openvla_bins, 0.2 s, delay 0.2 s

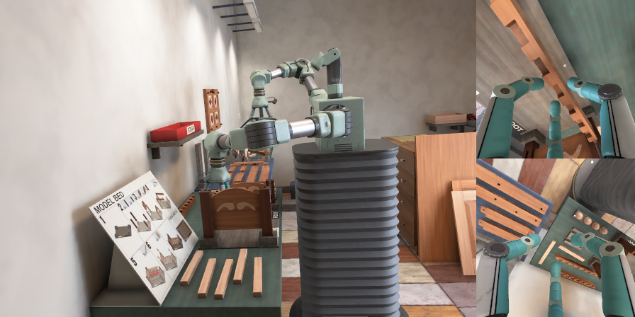R 123 -178 1918, 8 98 17, -12 18 -98, 52, tips 0 -34 147, 29 17 147, -29 17 147. L -73 175 1421, 3 98 19, -99 1 13, 40, tips 0 29 147, 24 -15 146, -24 -15 146. Base. Camera 506, -8 -98 -17

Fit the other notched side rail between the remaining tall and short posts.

128 128 128 128 128 128 94 128 128 128 128 128 128 128 128 128 125 100 123 128 128 128 74 128 128 128 128 128 128 128 128 128 128 128 128
